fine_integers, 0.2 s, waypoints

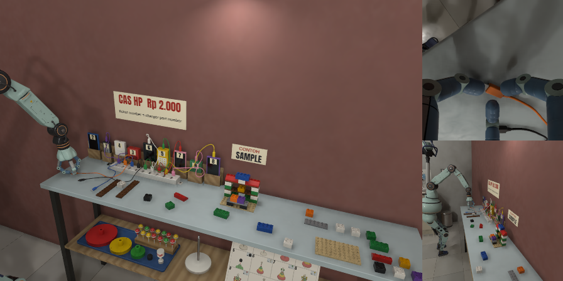R 427 -283 8, 5 -14 -99, 30 -94 15, 23, tips 0 -19 133, 17 10 132, -17 9 133. Base. Camera -873 -1182 829, 91 12 -39, 14 -99 4
42652,-28327,849,29583,4634,414,2254,0,-1937,13295,1660,973,13246,-1674,940,13287,0,0,0

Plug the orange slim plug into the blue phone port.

42674,-28692,1032,30409,4489,245,2262,0,-1857,13242,1684,980,13259,-1694,972,13295,-5,-7,0
